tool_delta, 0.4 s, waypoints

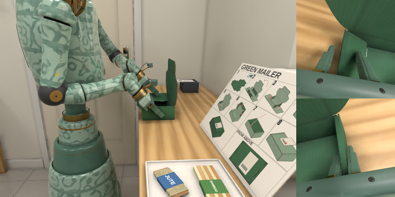R 58 317 801, 69 72 4, 6 0 -100, 9. L 48 277 1018, 71 70 3, 5 -2 -100, 45. Base. Camera 346, 0 29 96, 100 0 0

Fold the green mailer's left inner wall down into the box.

R497500505500503501491 L478496521501499501499 B500500500
